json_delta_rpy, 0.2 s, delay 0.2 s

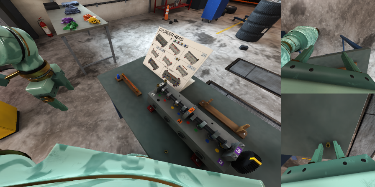R 281 -718 16, 0 0 -100, 91 -41 0, 34. L 301 337 216, 0 0 -100, 94 34 0, 92. Base. Camera 134 11 530, 59 9 -80, 15 -99 0

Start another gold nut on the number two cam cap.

{"right": {"position": {"x": 0.1, "y": -0.1, "z": 1.9}, "grip": 0.00}}
